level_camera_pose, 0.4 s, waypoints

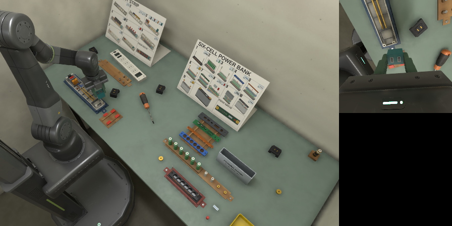R -347 995 768, 0 100 0, 83 0 56, 37. Base. Camera 1944, 1 84 54, 100 -1 0
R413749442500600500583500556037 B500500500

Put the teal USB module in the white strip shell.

R402762446500600500571500570027
